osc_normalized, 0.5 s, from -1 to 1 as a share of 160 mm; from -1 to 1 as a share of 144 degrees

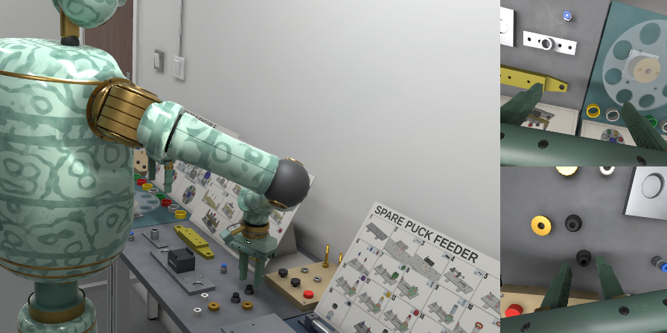R 401 -220 40, 0 1 -100, -17 99 1, 35. L 436 242 146, 0 0 -100, 18 98 0, 110. Base. Camera -520 -1181 741, 65 70 -30, 75 -66 7

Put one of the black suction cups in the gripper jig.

[-0.001, 0.004, -0.099, 0.000, 0.000, 0.000, 0.36, 0.000, 0.000, 0.000, 0.000, 0.000, 0.000, -1.00, 0.000, 0.000, 0.000]
